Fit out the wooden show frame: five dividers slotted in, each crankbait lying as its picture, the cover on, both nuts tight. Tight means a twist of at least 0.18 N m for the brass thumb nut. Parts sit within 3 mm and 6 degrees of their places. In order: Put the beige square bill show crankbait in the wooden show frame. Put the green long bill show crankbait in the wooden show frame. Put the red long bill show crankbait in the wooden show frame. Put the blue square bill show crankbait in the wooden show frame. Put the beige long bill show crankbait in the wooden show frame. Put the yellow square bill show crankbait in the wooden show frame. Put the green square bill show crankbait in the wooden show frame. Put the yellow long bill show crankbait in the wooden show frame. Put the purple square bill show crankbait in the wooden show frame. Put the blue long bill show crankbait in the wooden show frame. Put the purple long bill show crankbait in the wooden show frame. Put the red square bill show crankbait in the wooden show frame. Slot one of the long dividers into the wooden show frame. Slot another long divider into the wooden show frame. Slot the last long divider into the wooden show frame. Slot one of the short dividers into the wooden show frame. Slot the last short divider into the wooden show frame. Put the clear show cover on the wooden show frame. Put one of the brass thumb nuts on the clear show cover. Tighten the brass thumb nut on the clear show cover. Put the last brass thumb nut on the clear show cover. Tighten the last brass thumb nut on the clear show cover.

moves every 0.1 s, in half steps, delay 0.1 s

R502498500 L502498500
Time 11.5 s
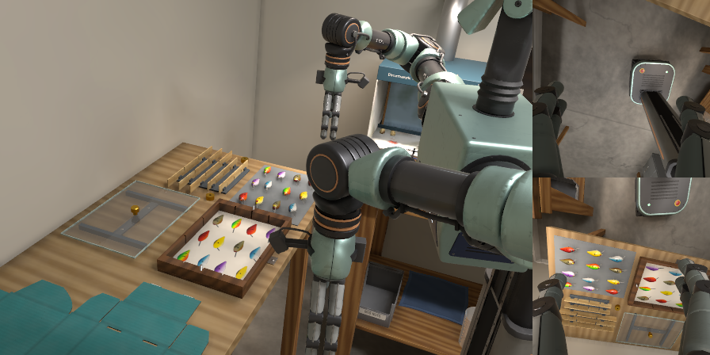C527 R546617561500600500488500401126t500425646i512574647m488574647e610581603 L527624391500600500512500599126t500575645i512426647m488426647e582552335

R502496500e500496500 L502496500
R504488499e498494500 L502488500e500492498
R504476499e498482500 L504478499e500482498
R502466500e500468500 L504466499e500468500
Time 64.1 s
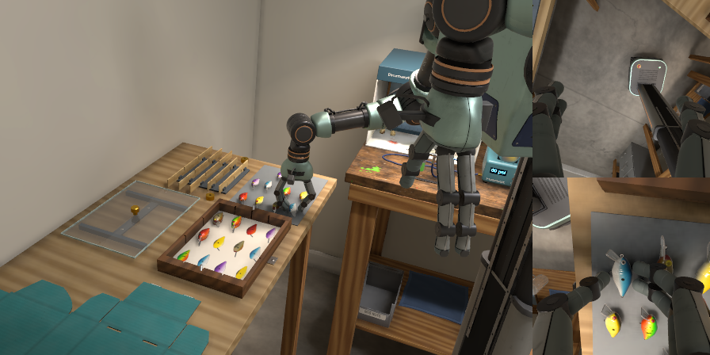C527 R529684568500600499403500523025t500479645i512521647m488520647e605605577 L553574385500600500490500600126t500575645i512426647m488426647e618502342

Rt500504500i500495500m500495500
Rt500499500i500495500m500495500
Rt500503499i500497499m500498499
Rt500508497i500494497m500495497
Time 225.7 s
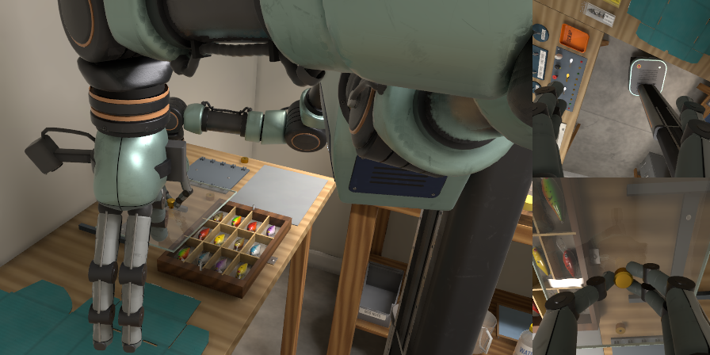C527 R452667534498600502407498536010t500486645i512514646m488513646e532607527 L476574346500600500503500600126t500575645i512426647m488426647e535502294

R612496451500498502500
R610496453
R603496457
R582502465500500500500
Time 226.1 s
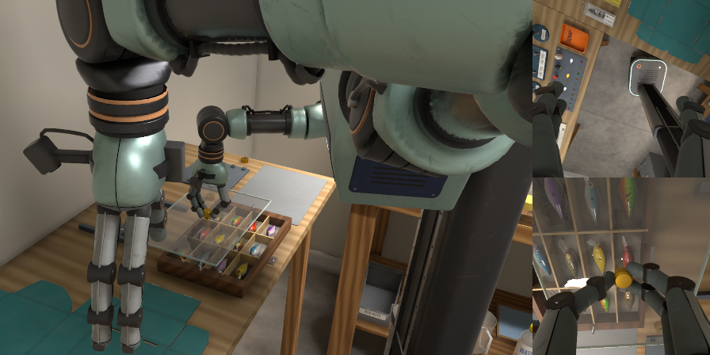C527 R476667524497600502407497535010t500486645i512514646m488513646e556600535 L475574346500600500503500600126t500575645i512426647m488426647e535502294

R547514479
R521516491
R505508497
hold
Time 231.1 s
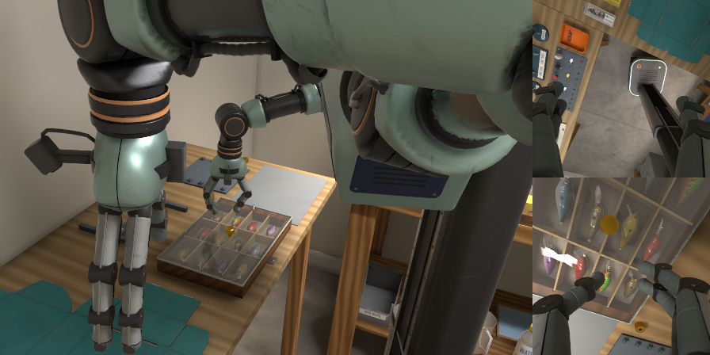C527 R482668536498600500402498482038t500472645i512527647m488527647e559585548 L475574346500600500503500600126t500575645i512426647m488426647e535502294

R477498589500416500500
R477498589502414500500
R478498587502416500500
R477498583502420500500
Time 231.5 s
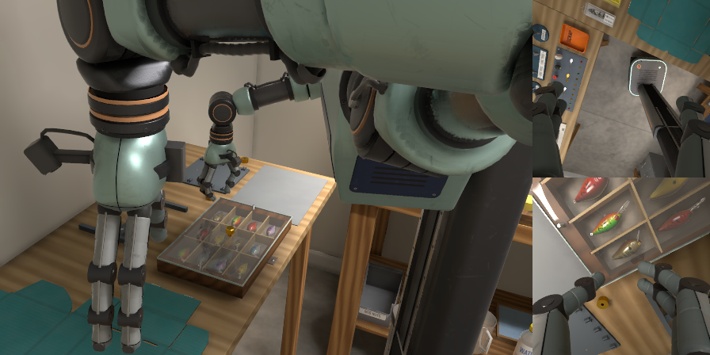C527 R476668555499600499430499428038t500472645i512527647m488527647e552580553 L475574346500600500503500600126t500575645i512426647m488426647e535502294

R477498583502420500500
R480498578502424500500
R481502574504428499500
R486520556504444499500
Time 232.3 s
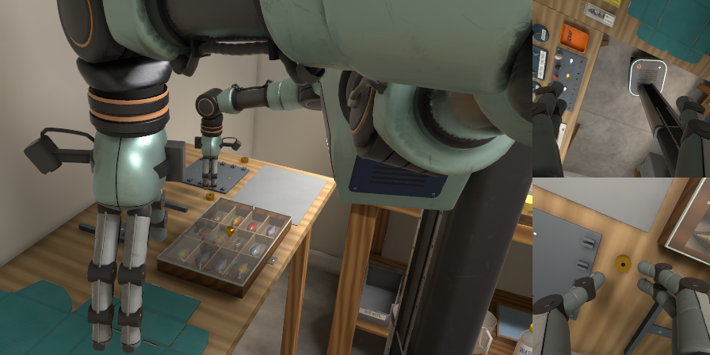C527 R469676580500600500505500400038t500472645i512527647m488527647e536590547 L475574346500600500503500600126t500575645i512426647m488426647e535502294

hold
hold
hold
hold
R502516498
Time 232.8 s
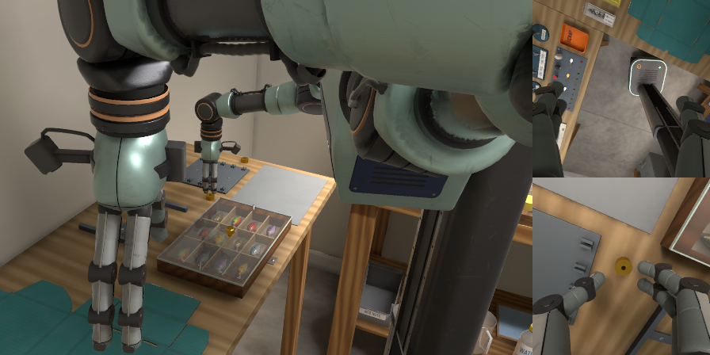C527 R469678580500600500505500400038t500472645i512527647m488527647e535592545 L475574346500600500503500600126t500575645i512426647m488426647e535502294

R502532498
R502534498498502502500
R502526500
R502514498
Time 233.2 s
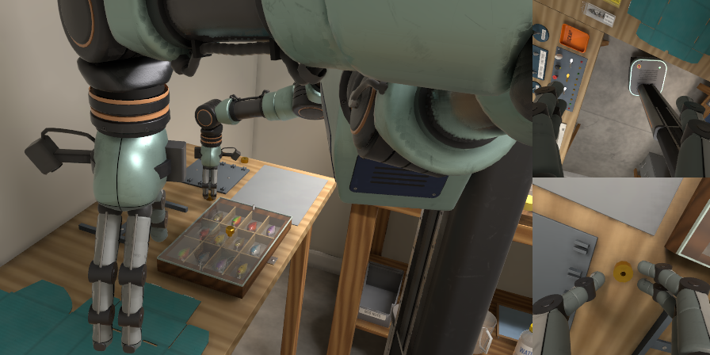C527 R469683580500600500504500400038t500472645i512527647m488527647e532594543 L475574346500600500503500600126t500575645i512426647m488426647e535502294

hold
hold
hold
hold
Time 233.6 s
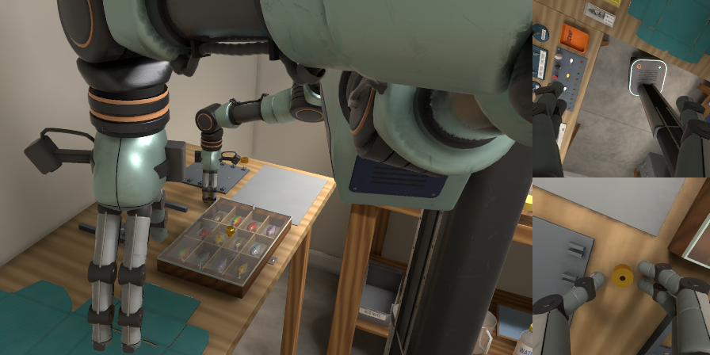C527 R469685580499600500504500400038t500472645i512527647m488527647e531595542 L475574346500600500503500600126t500575645i512426647m488426647e535502294

Rt500504500i500495500m500496500
Rt500505500i500494500m500495500
Rm500495500
R502498500t500505500i500494500m500495500
Rt500505500i500494500m500495500
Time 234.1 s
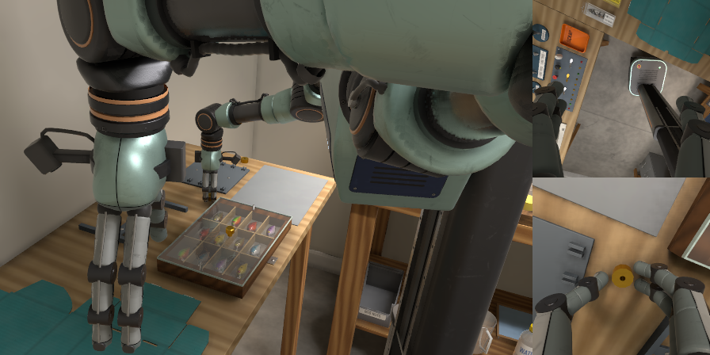C527 R469685580500600500504500400028t500477645i512522647m488522647e531595542 L475574346500600500503500600126t500575645i512426647m488426647e535502294

Ri500494500m500495500
Rt500505500i500494500m500495500
Rt500504500i500494500m500495500
Rt500499500i500499500m500495500
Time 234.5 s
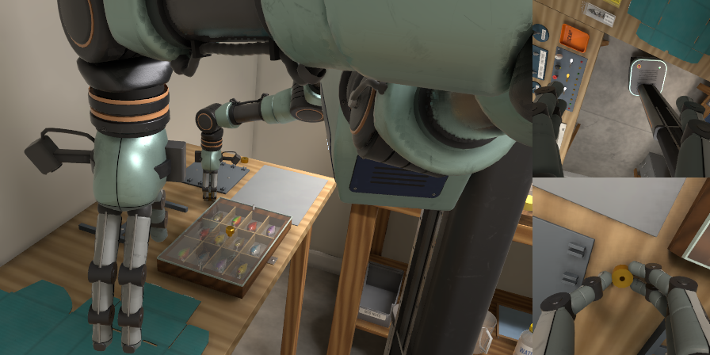C527 R469685580500600500504500400018t500481645i512516647m488517647e531595542 L475574346500600500503500600126t500575645i512426647m488426647e535502294

Rt500505498i500495498m500496498
Rt500515494i500488495m500489496
Rt500525488i500482491m500483492
Rt500526487i500481491m500481492
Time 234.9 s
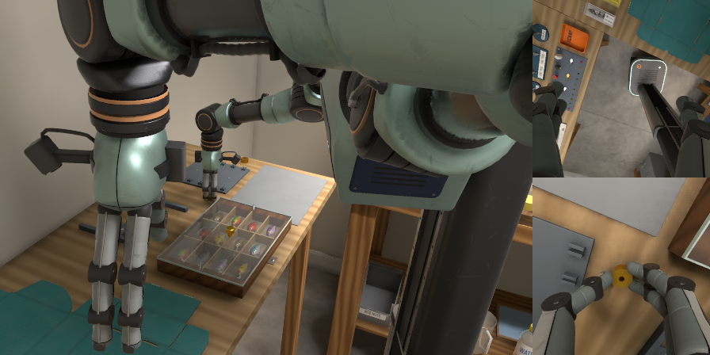C527 R469685580500600500504500400015t500482645i512514647m488515646e531595542 L475574346500600500503500600126t500575645i512426647m488426647e535502294

Ri500480491m500480491
hold
hold
hold
R502476500
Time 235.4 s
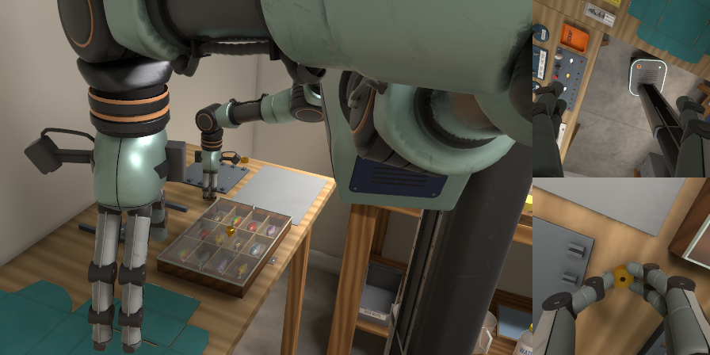C527 R469685580500600500504500400013t500484644i512514646m488515646e531595542 L475574346500600500503500600126t500575645i512426647m488426647e535502294

R502452500
R502428500500498500500
R503418487500494500500
R503438450500482500500
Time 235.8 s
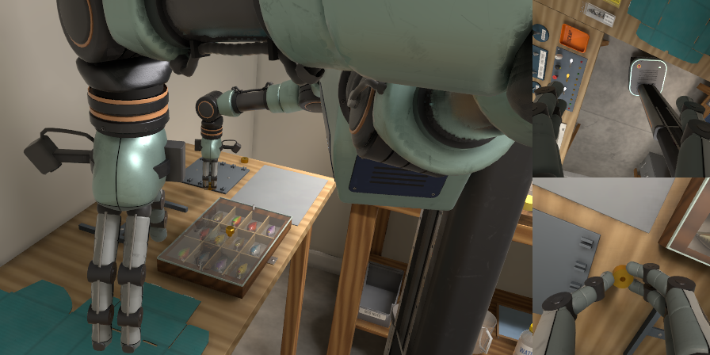C527 R468674580500600500505500400013t500484644i512514646m488515646e536591546 L475574346500600500503500600126t500575645i512426647m488426647e535502294

R503468411500468500500
R503486383500458500500
R504494372500454500500
R505498366498452500500
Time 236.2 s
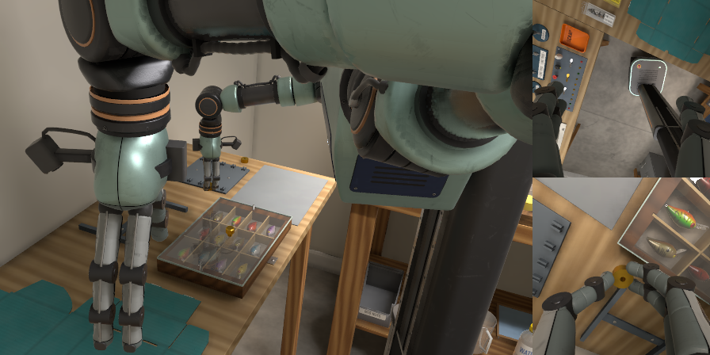C527 R469668560500600501530501405013t500484644i512514646m488515646e545586550 L475574346500600500503500600126t500575645i512426647m488426647e535502294

R504498368498452500500
R504498370500452500500
R504500370500452500500
R504498370500452498500
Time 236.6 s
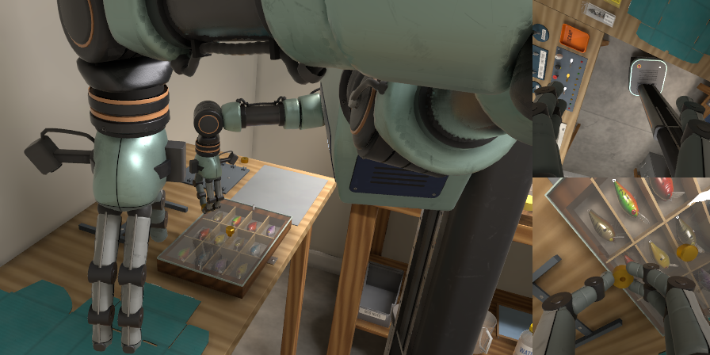C527 R471668531499600501562501421013t500484644i512514646m488515646e550597539 L475574346500600500503500600126t500575645i512426647m488426647e535502294

R503498366500450498500
R503498366500450500500
R504498372500454500500
R504498387500460500500
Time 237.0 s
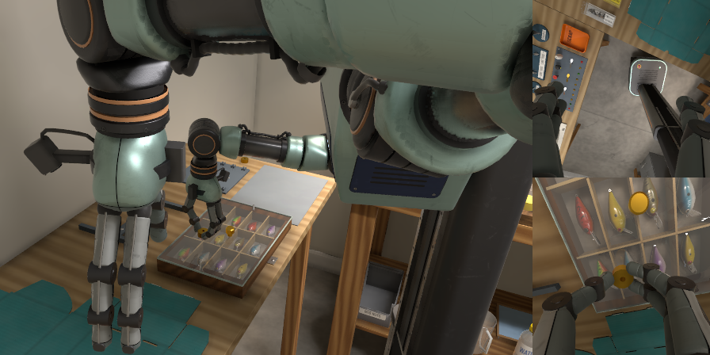C527 R472668503499600501586501449013t500484644i512514646m488515646e551614511 L475574345500600500503500600126t500575645i512426647m488426647e535502294

R504500407500466500500
R503512440498476500500
R504522471498488500500
R502518491500494500500
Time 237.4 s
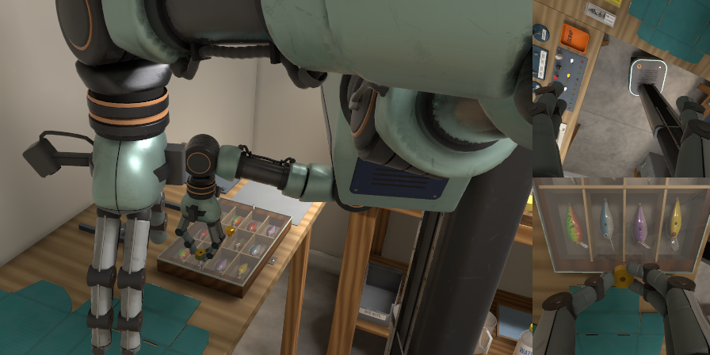C527 R472669485499600500595501469013t500484644i512514646m488515646e552619484 L475574345500600500503500600126t500575645i512426647m488426647e535502294

R502506500500498500500
hold
R502498502
hold
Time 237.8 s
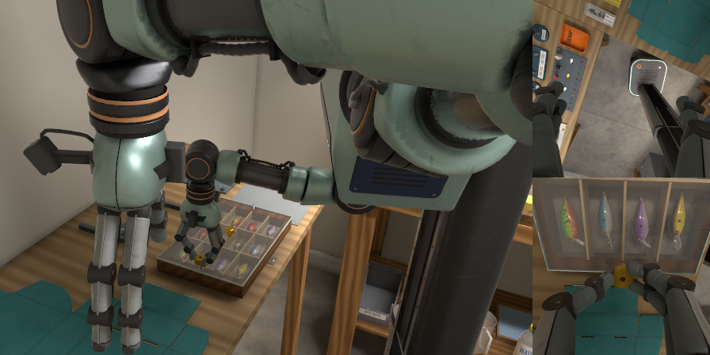C527 R472671484500600500595500470013t500484644i512514646m488515646e552619481 L475574345500600500503500600126t500575645i512426647m488426647e535502294

R503504503497500497500
R503508505495500495500
R501506506
hold
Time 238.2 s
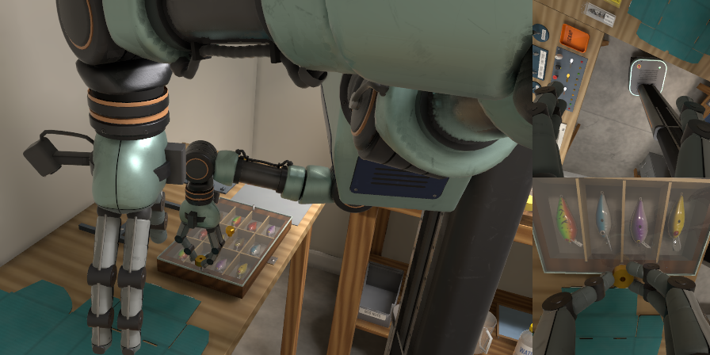C527 R473672485502600498595498470013t500484644i512514646m488515646e551619483 L475574345500600500503500600126t500575645i512426647m488426647e535502294

hold
R504498501
hold
hold
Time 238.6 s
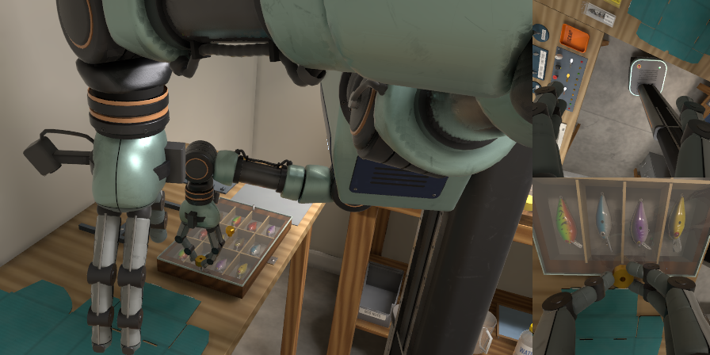C527 R473672485502600498595498470013t500484644i512514646m488515646e551619484 L475574345500600500503500600126t500575645i512426647m488426647e535502294

R502502502
R502504502
R502506502
R502508502
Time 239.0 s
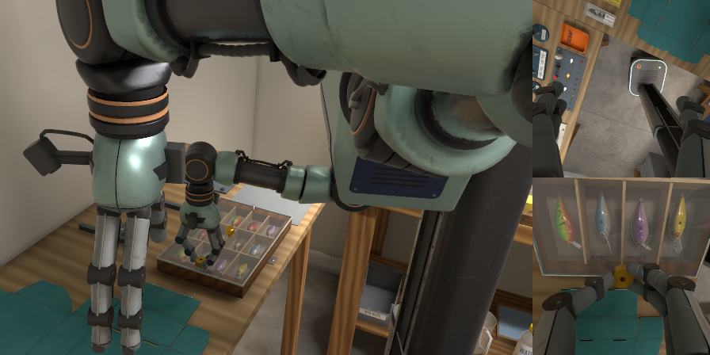C527 R473673485502600498595498470013t500484644i512514646m488515646e551619484 L475574345500600500503500600126t500575645i512426647m488426647e535502294

hold
hold
hold
R500502502
R500506502500508500500
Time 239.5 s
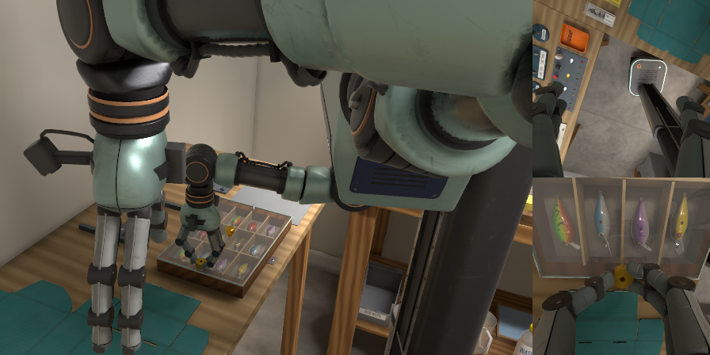C527 R473674485502600498595498470013t500484644i512514646m488515646e551619484 L475574345500600500503500600126t500575645i512426647m488426647e535502294

R502504502500546500500
R503500503500588500500
R503500503498608500500
R505500503500612500500
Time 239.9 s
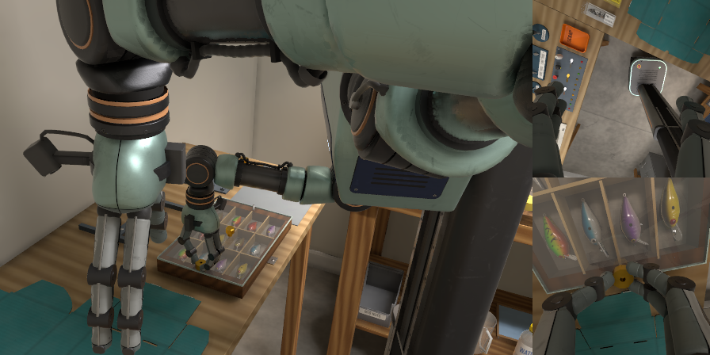C527 R473675485501600498580497440013t500484644i512514646m488515646e552619484 L475574345500600500503500600126t500575645i512426647m488426647e535502294

R504500501500614500500
R502500502500614500500
R502500502500616500500
R502500502500616500500
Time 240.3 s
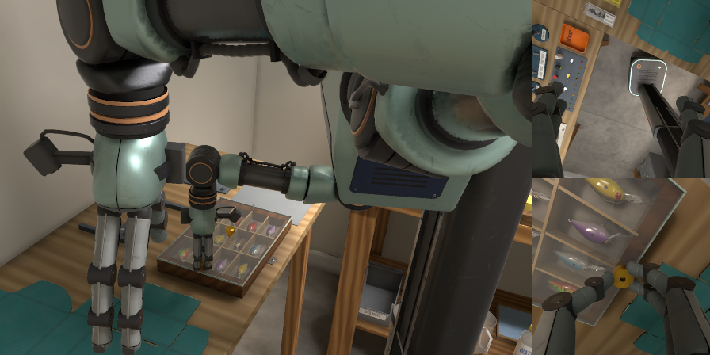C527 R473675485499600497509497400013t500484644i512514646m488515646e553619485 L475574345500600500503500600126t500575645i512426647m488426647e535502294

R502500500500618500500
R502500500500618500500
R502500500500620500500
R500500500500620500500
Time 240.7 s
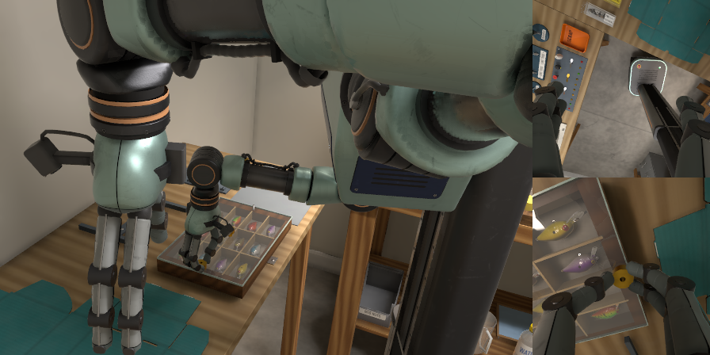C527 R474675485497600499430497428013t500484644i512514646m488515646e555618483 L475574345500600500503500600126t500575645i512426647m488426647e535502294

R500500500500620500500
R500500500500620500500
R500500500498618500500
R498500502498620500500
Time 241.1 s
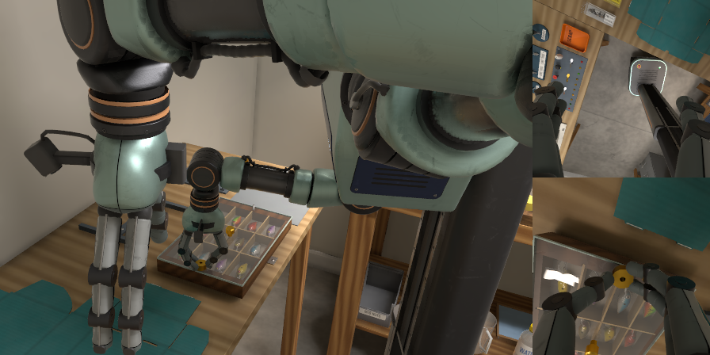C527 R474675484497600501400497509013t500484644i512514646m488515646e555618480 L476574345500600500503500600126t500575645i512426647m488426647e535502294

R498500502500618498500
R498500502500612498500
R498500502500614500500
R498500502500612500500
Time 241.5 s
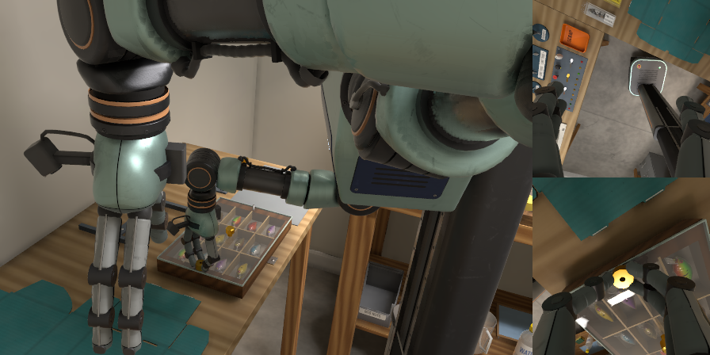C527 R473675484500600502443498582013t500484644i512513646m488515646e553618480 L475574345500600500503500600126t500575645i512426647m488426647e535502294

R499500504500612500500
R499500504500612500500
R499500504500614500500
R501500504500612500500
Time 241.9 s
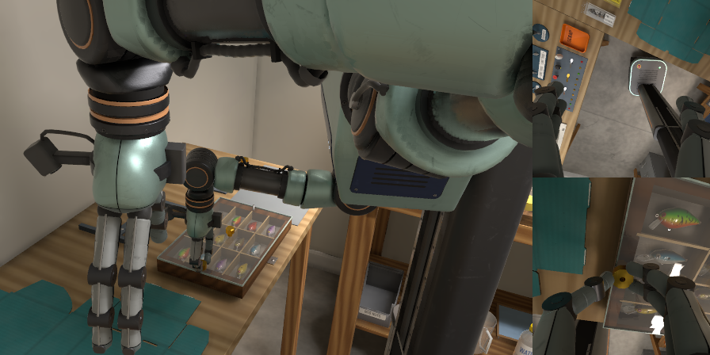C527 R473675484502600502523498597013t500484644i512513646m488515646e551619480 L475574345500600500503500600126t500575645i512426647m488426647e535502294

R501500504500610500500t500523489m500479490
R501500504500612500500
R501500504500602500500t500516494i500487495m500486495
R501500504500566500500t500504499i500497499m500497499
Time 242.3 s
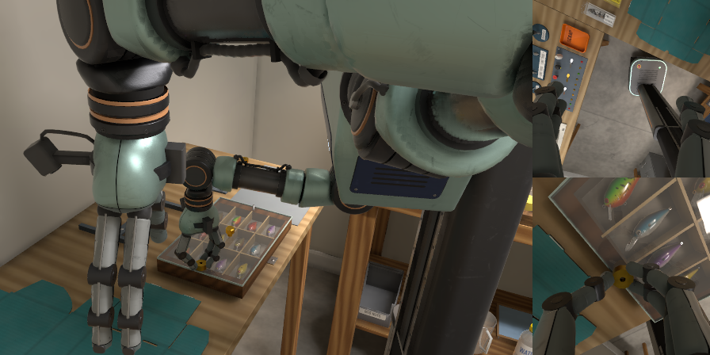C527 R473675485503600500587498549013t500484644i512513646m488515646e551619482 L475574345500600500503500600126t500575645i512426647m488426647e535502294

R501500504498530500500t500499500i500501500m500501500
Rt500498500i500502500m500502500
R502502502500502500500t500497500i500503500m500503500
R502502502t500495500i500507500m500505500
